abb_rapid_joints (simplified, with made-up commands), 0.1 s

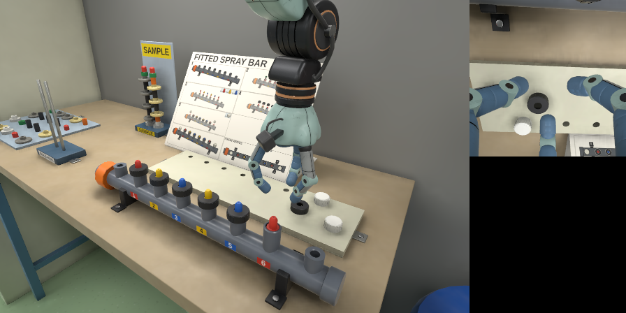R joints 12 34 91 3 48 -77, 517 -112 91, -1 1 -100, 46 89 0, 45, tips 0 -30 146, 26 16 146, -27 16 147. Torso joints 287. Base. Camera 118 -289 353, 73 52 -43, 58 -81 1
MoveAbsJ [12.2,34.4,91.5,2.6,48.2,-76.7], v10, fine, tool0;
g_MoveTo 45.3;
Set_thumb [0.0,-30.5,146.4];
Set_index [26.4,15.5,146.3];
Set_middle [-26.6,15.5,146.7];
Set_torso [287.0];
Set_base [0.0,0.0,0.0];

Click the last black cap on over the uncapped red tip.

MoveAbsJ [12.2,40.7,82.9,2.5,49.6,-77.6], v400, fine, tool0;
g_MoveTo 45.7;
Set_thumb [0.0,-30.6,146.4];
Set_index [26.5,15.7,146.2];
Set_middle [-26.0,15.1,146.8];
